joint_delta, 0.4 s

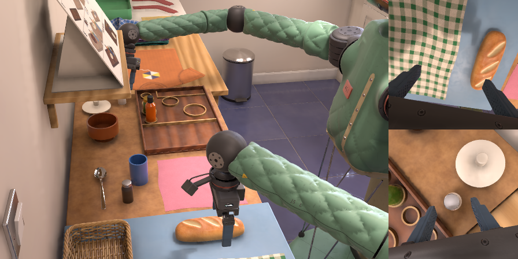R joints 82 59 -81 81 102 -72 -44, 903 -459 74, 19 38 -91, 89 -45 0, 61. L joints 89 72 -80 115 93 -98 44, 667 428 162, 0 0 -100, 0 -100 0, 110. Torso joints 573. Base. Camera 851 1158 915, -13 -83 -55, -99 14 2

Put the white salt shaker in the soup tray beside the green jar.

R483485487493493529504467 L500500500501500500500500 B500500500
